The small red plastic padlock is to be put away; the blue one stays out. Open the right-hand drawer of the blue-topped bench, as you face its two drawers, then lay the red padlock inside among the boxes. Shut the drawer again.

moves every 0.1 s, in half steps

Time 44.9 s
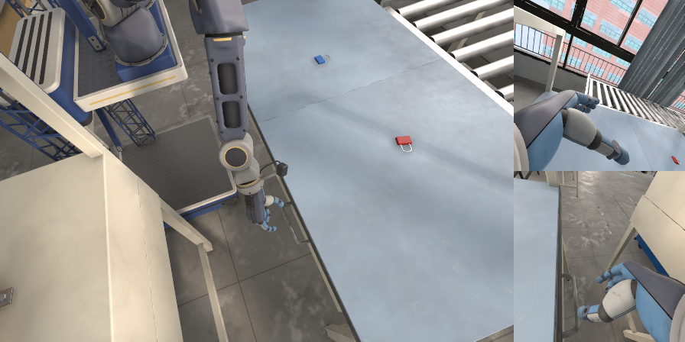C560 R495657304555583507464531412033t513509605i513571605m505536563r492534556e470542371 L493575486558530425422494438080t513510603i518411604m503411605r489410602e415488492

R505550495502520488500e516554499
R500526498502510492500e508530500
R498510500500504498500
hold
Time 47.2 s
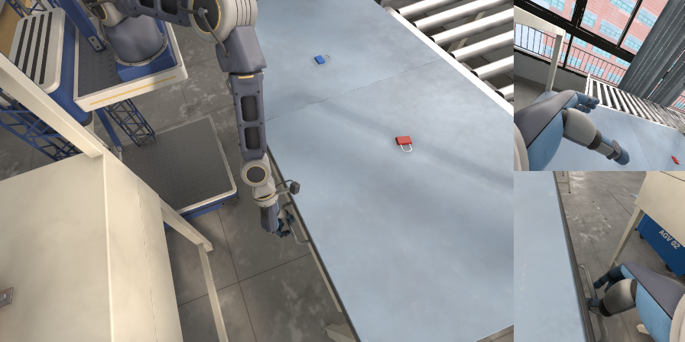C560 R502673303558581503459533415011t513523605i513556606m505536563r492534556e475562372 L493575486558530425422494438080t513510603i518411604m503411605r489410602e415488492

Ri500494500
R492498498500502500500t499500500i500494500
R483498495t499503499i500497499
R465498489499500504500t500509498i501495498m500500499r500500499
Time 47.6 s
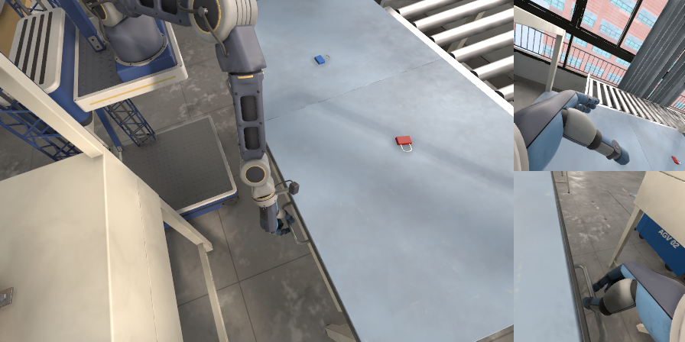C560 R502673303558581503459533415008t514523605i513550606m505536563r492534556e475562372 L493575486558530425422494438080t513510603i518411604m503411605r489410602e415488492

R449498482498502508500t500518494i502489495m500500497r500500498
R431498476496502507500t500526491i503484493r500500497
R420498472496502509500i503485493m500500497
R411498466496502511500m500500497r500500498
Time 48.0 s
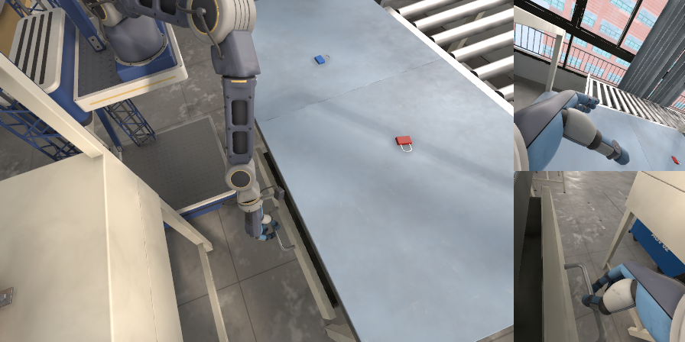C560 R491674300555584501457530415004t517525605i516545604m505537560r492534553e474563370 L493575486558530425422494438080t513510603i518411604m503411605r489410602e415488492

R407496465496504511500t498523491r500500498e483504474
R405496465496504511500m501500497r500500498
R405498465496502511500r500500498
R405498465496502511500
